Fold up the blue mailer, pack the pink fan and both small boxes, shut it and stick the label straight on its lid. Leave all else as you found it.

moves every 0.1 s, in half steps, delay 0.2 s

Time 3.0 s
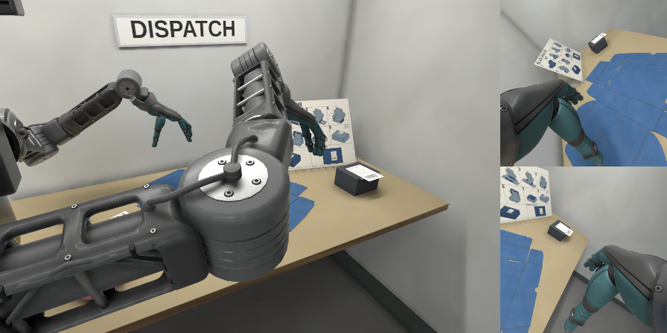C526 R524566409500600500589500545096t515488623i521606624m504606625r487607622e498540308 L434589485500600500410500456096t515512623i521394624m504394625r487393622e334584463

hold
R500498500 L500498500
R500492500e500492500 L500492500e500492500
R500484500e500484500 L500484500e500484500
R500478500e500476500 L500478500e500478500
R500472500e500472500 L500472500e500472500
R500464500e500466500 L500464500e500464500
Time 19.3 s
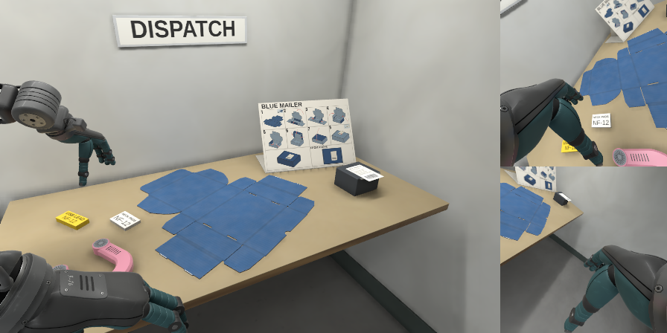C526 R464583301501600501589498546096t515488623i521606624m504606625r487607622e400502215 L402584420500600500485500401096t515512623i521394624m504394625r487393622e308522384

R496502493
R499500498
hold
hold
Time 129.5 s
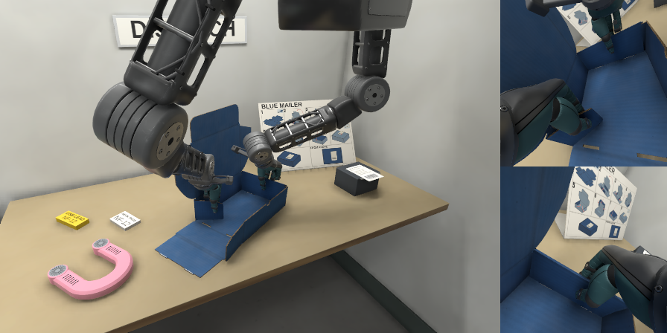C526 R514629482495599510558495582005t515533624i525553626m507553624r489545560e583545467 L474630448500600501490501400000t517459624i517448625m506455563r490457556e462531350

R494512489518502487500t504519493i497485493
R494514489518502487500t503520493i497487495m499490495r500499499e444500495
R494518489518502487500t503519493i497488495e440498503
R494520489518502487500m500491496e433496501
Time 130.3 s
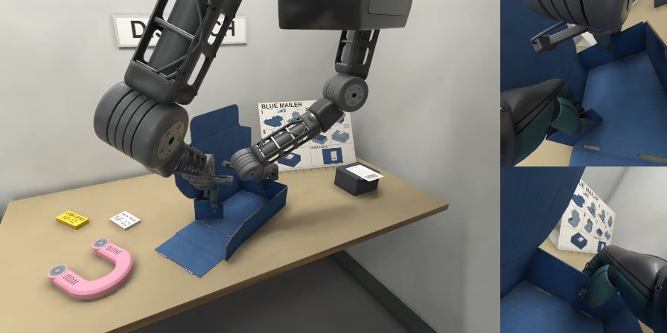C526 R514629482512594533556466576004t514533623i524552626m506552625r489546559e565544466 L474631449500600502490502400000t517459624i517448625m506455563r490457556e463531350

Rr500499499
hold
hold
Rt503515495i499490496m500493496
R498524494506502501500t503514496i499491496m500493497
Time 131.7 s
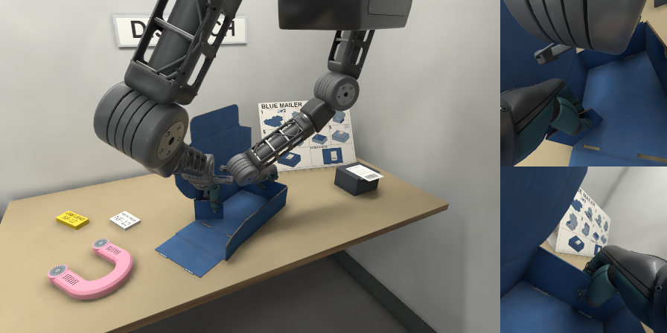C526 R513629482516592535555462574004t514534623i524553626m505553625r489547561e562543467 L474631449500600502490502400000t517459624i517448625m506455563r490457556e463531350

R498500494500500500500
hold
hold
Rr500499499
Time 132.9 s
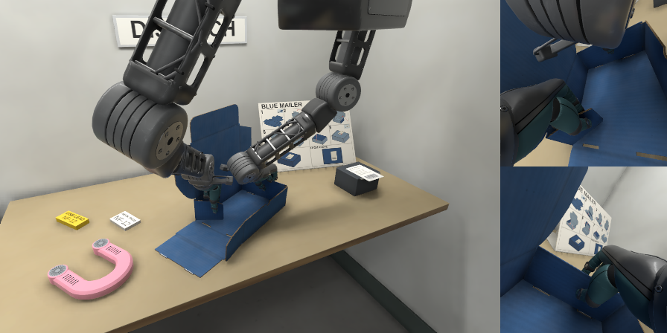C526 R513629481515593533555464575004t514534623i522553626m502553625r490544557e564544468 L474631448500600501490501400000t517459624i517448625m506455563r490457556e462531350

Ri498485493r500499498
R503502498t503521492i498487494r500499499
R500514497504500499500t501509497i499495498m502495498
R499528496508502501500t500499500i499501500m500501500r500500501 L500524490
R499530496508502504500t500497500i500503500m499503500r500500501
Rt500495500i500504500m499504500
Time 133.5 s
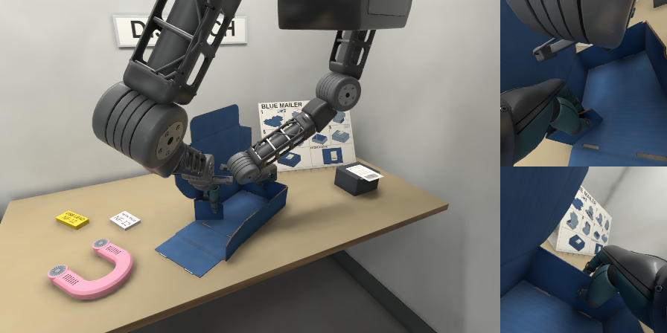C526 R513629481516592535555462575005t513534623i523554626m502554625r490544556e561543466 L474631448500600501490501400000t517459624i517448625m506455563r490457556e462531350

Rt501494500i500509499m501507499r500497503
Rt502495501i500508499m503507499r500498503
Ri501505499m504505499r501495507
Rt501500501i501500500m503502500r501496506e483498501
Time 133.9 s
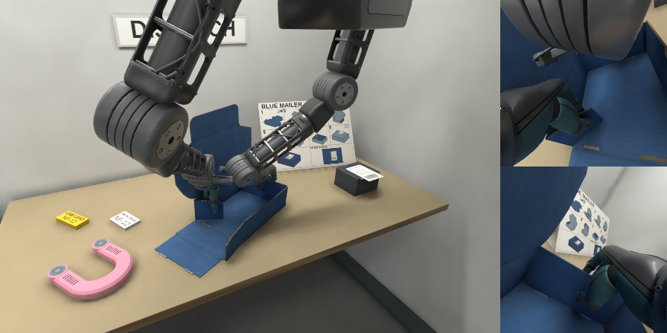C526 R513629481516592536555461574018t514528623i523562625m502561625r489545559e560543466 L474631449500600502490502400000t517459624i517448625m506455563r490457556e463531350

R509530506504500505500t500504500r501495506
hold
R512530509t500503500m501499500r500496504e492500509
Rt500501500m501500500r500495504e492500513
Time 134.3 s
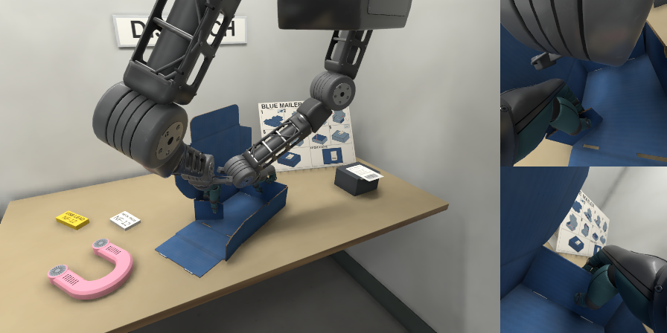C526 R512629480517591537555460573021t515528624i524564625m505565625r490543565e559543466 L474631448500600501490501400000t517459624i517448625m506455563r490457556e463532350

Rt501506499i499496499m501497499r500498500
Rt501512497i499494498m500495498r500500498
Rt501514496i499493498m500494498
Rt501510497r500501498
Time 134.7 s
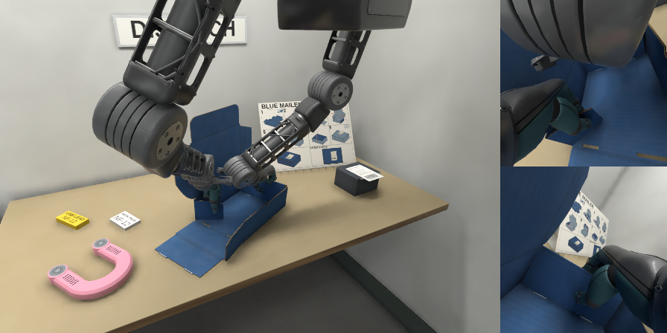C526 R512629480518591537555460573016t515532624i523564625m506564625r490542565e558543468 L474631448500600501490501400000t517459624i517448625m506455563r490457556e463532350

Rt500505498r500501498
Rt500502499i500496499m500497499r500501498
R510528507t500501500i500497500m500498500
R509522506t500500501i500498500m500499500
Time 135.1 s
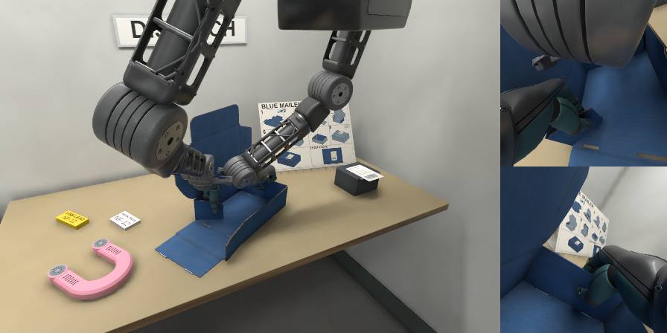C526 R512629480517591537555460573011t515536622i523562625m506562624r489546561e558543468 L474631448500600501490501400000t517459624i517448625m506455563r490457556e463532350

R508514504500500507500
R507506502t500499501i500499500r501497500e509502516
R504500499499498506500t500498500m499500500r501497501e507500520
R504498499t500498500i499500500m500501500r501496500e507500512
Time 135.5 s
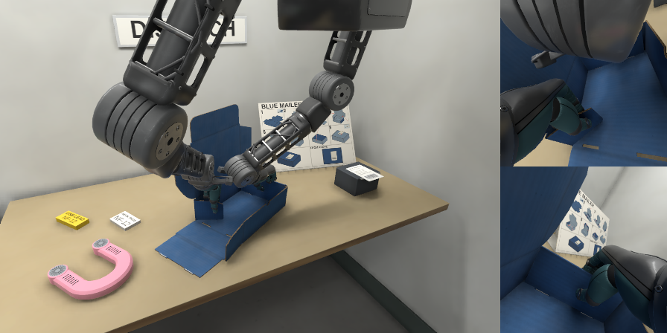C526 R512629480516592536556461573012t515535624i524562625m506562625r489545561e559543470 L474631448500600501490501400000t517459624i517448625m506455563r490457556e462532350

R504500499t500498500r500497500e504498505
Rr500498501 L500524490
Rt500499500i501500500
Rr500499502
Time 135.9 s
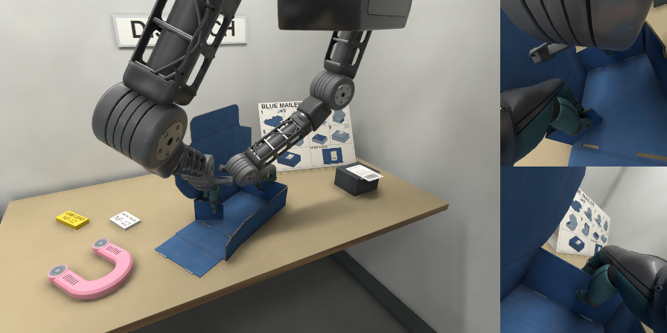C526 R512628480514592536556463574016t515532624i523563626m506563625r490541562e560543471 L474631448500600501490501400000t517459624i517448625m506455563r490457556e462532350

hold
Rt500499500
R504504499t500501500
Ri499499500m500499500
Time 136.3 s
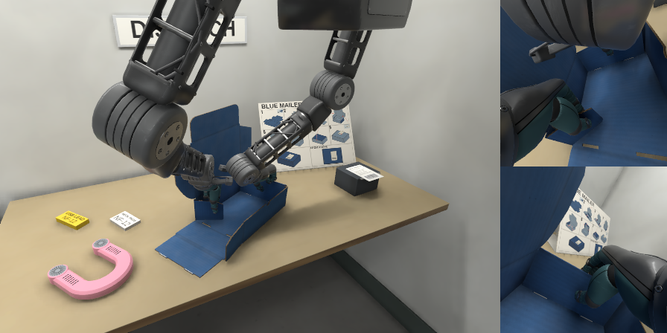C526 R512628480514592536556463574017t515531624i524563626m506563625r490540563e560543471 L474631448500600501490501400000t517459624i517448625m506455563r490457556e462532350

Rt500502500r500501500
Rr500501499 L502524489
Ri500499499
Rt499500500
Rt500502499i500498499r500499501
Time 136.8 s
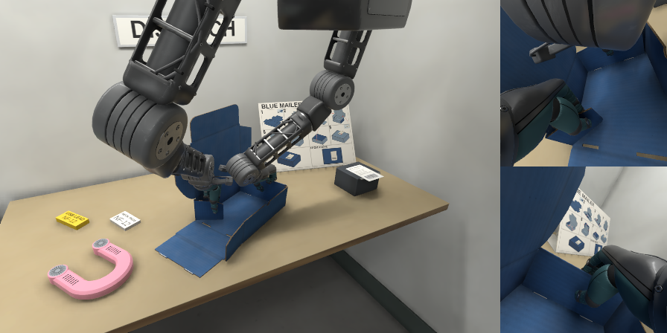C526 R512629480514592536556463574016t515532624i523563626m506563625r490541563e560543471 L474631448500600501490501400000t517459624i517448625m506455563r490457556e463532350

R505504504t500508498i500495499m500496499r500499500
R506504505t501515495i499492498m499493497r500500498
R506504505t501518494i499491497m499492496r500500497
Rm499493497r500501497
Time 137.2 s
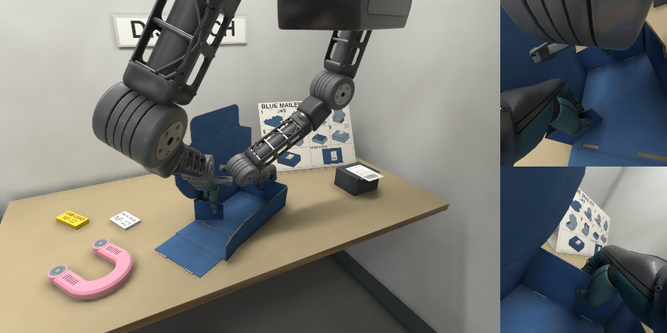C526 R512629480514592536556463574011t515535623i524560625m506561624r490540562e560543471 L474631448500600501490501400000t517459624i517448625m506455563r490457556e463532350

Rt501512496i499493498m500494498r500501497
hold
Rt502517494i498491497m500493497r500501497
Rt502520492i498490496m500491496
hold
Rt502521491i498488495m499489495
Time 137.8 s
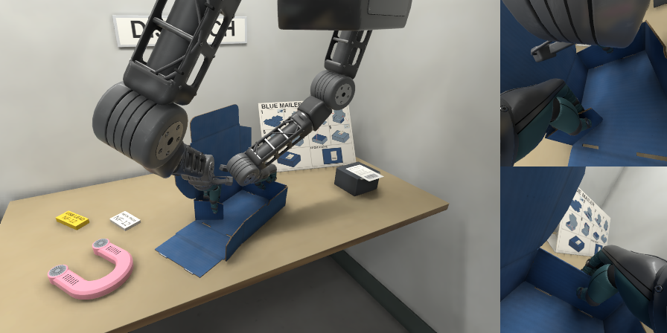C526 R513629481514592536556463574004t515539622i523558624m506558624r490543557e561543472 L474631448500600501490501400000t517459624i517448625m506455563r490457556e463532350

Ri498488496
Rr500500499
hold
Rt502518492i499490496m500491496
R506506501t501514495i499493497m500494497
R506510501t501510497i499495498m500495498
R506514501t500508498i499496499m500496499
R506518501t500506498m500497499e487498500
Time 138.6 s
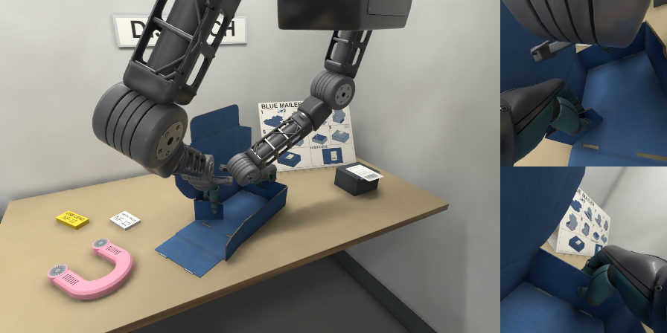C526 R513629481514592536556463574005t515538623i523558625m506558624r490543556e561543472 L474631448500600501490501400000t517459624i517448625m506455563r490457556e463532350

R506522501t501506498i500496499m500497499e484498502
R506524501t501504499i500496499m500497499e483498501
R506526501i499497499m500498499e484496499
R507528502t500503499i499497499e486498498
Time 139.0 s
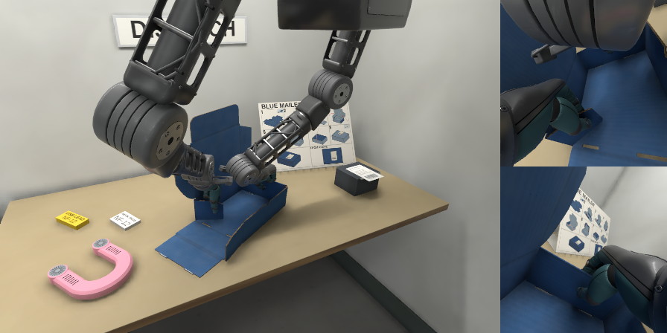C526 R513629481515592536555462574006t515538623i524559625m506559625r490544556e559543473 L474631448500600502490502400000t517459624i517448625m506455563r490457556e463532350

hold
hold
Rt500502500
R505528504r500499500
Re488496497
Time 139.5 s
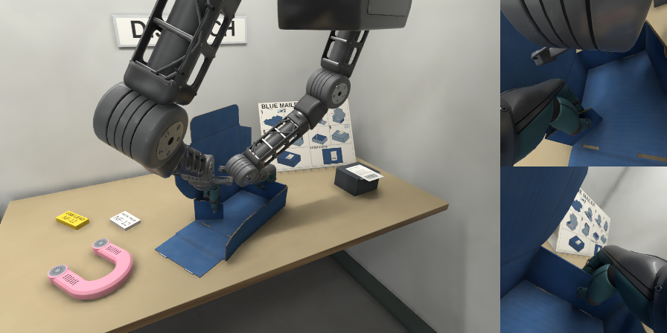C526 R513629481516592535555462574006t516538623i523560625m506560625r490544556e558543473 L474631449500600502490502400000t517459624i517448625m506455563r490457556e463532350

R505530504
Rr500498500e486496498
R506532505
hold
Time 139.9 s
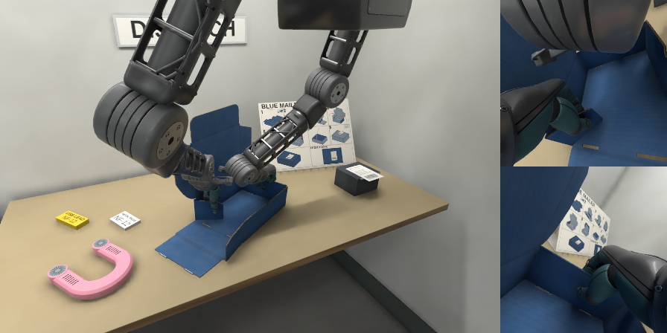C526 R512629480516592535555462574006t516538623i523560625m506560625r489544557e556542475 L474631448500600502490502400000t517459624i517448625m506455563r490457556e463532350

hold
hold
R506528505t501509497i499493498m499494498r500498501e492498499
R506522505t502519492i498488495m499489495
R506518505t503524489i498485494m499486494
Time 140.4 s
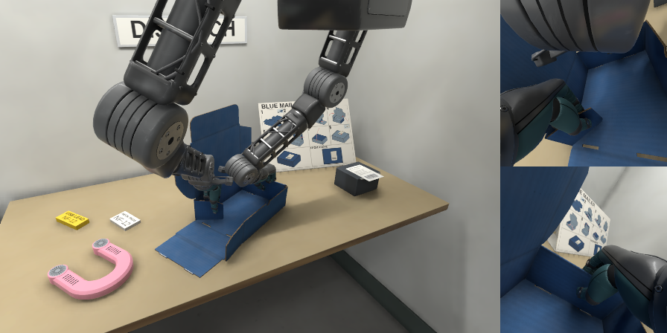C526 R512629480516592535555462574006t516539623i524560625m506560625r489544557e556542475 L474631448500600502490502400000t517459624i517448625m506455563r490457556e463532350

R506512505r500499499
Rt503524489
R505512504r500500499
hold
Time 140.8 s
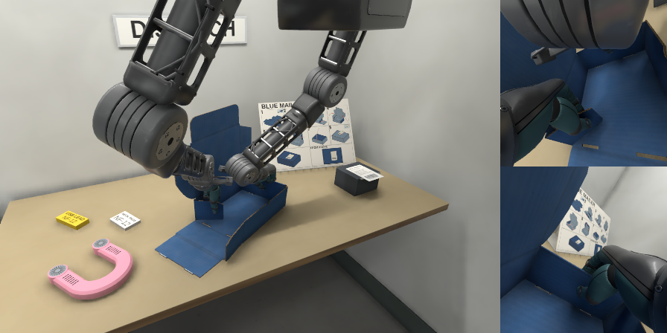C526 R513629481515592535555463574004t516539623i524559625m506558625r489543557e557542477 L474631448500600501490501400000t517459624i517448625m506455563r490457556e463532350

hold
Lt500489496i502510496
Lt500501500i500501500
Lt500502500i500498500
Lt500503500i499496500
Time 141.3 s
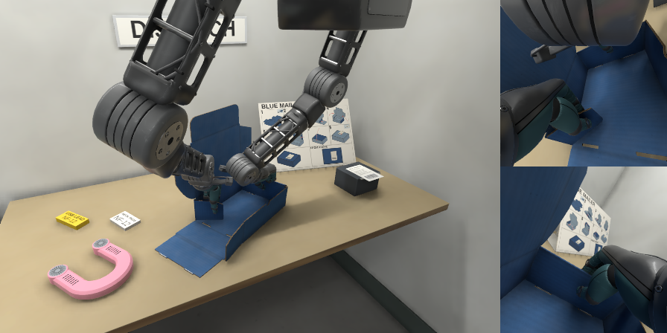C526 R513629481515592535555463574004t516539623i524559625m506558625r489544556e557542477 L474632448500600501490501400000t517462624i517447625m506455561r490457556e463532350

Lt499509500i498488500m500502504r500501502
Lt498514499i498486500m500503509r500501505
Lt498515499m500500511r500501505
L499510496t499511499i500494501m500500512r500501505
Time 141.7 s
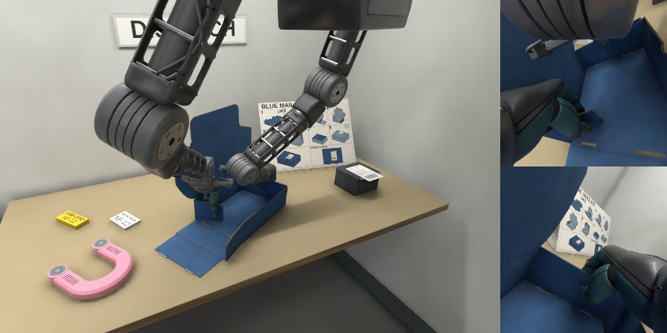C526 R513629481515592535555463575004t516539623i524558625m506558625r489544556e557542477 L474633447500600500490500400009t516471624i515437625m507456561r490458558e463532350

Lt499506500m500499509
Lt499502500m500501504r500501503
Lt500497501m500500501r500501504
L499500498t501494501
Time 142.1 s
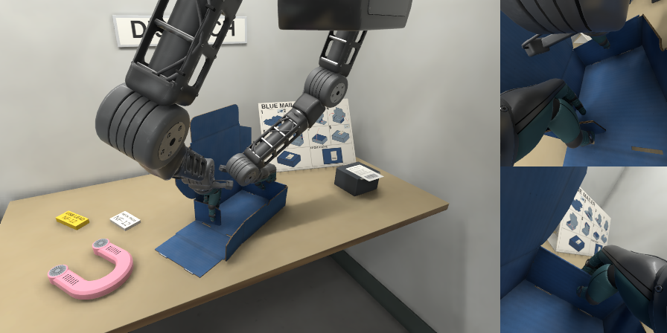C526 R513629481515592535555463575004t516539623i524558625m506558625r489544556e557542477 L474634447500600500490500400024t514482624i515431626m507457575r490459563e463532351

hold
L498500497t500496500
L492490483
L484470459
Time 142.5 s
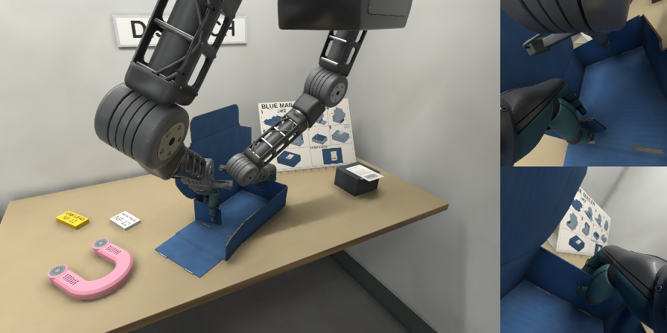C526 R513629481515592535555463575004t516539623i524558625m506558625r489544556e557542477 L474633446500600500490500400019t515478625i515431626m507457574r490459566e463532350

L481452442t500496499r500501499
L482440443502496499500t502493499
L499442446502490499500t501494500i500506500
L521456441499480498500
